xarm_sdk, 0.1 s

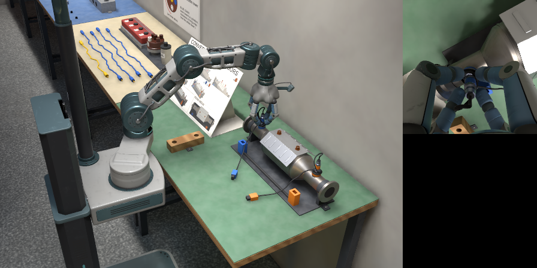R 609 49 140, 0 0 -100, -93 -37 0, 31, tips 0 -25 158, 25 0 157, 0 25 158, -24 0 158. Base. Camera -211 -1246 1118, 33 75 -57, 92 -40 0
arm.set_servo_cartesian([609.3, 48.5, 139.9, 180.0, 0.0, -68.1])
arm.set_gripper_position(165)
arm.move_thumb(0.0, -25.0, 157.6)
arm.move_index(24.6, 0.0, 157.5)
arm.move_middle(0.0, 25.2, 157.9)
arm.move_ring(-24.2, 0.0, 157.6)
base.move(0.0, 0.0, 0.0)

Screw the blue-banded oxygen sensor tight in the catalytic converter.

arm.set_servo_cartesian([609.3, 48.3, 139.9, 180.0, 0.1, -68.2])
arm.set_gripper_position(180)
arm.move_thumb(0.0, -27.8, 157.5)
arm.move_index(27.8, 0.0, 157.4)
arm.move_middle(0.0, 28.6, 157.8)
arm.move_ring(-27.6, 0.0, 157.5)
